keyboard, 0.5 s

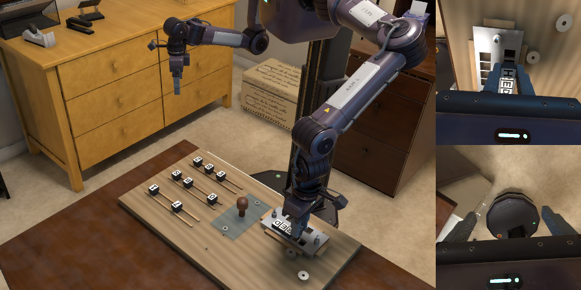R -140 764 1404, 0 100 0, -1 0 100, 110. L 212 819 747, 0 100 0, -68 0 -73, 25. Base. Camera 1656, 0 60 80, 100 -1 0

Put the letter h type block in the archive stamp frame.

L> f13 x6
